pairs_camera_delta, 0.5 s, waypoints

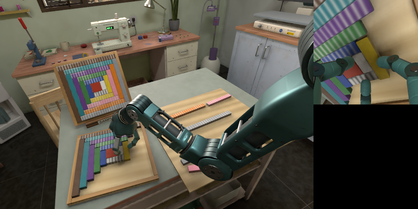R -139 166 678, -16 82 54, 69 49 -53, 43, tips 0 -30 153, 26 15 152, -26 15 153. Base. Camera 583, -7 -80 -60

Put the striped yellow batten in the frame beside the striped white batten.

position x=-6 y=-81 z=-61 rotation rx=+0.0 ry=+0.0 rz=+0.0 grip=-1 thumb thumb_x=+0 thumb_y=+1 thumb_z=+0 index index_x=+0 index_y=+0 index_z=+0 middle middle_x=+0 middle_y=+0 middle_z=+0 | base forward=+0 left=+0 turn_left=+0.0
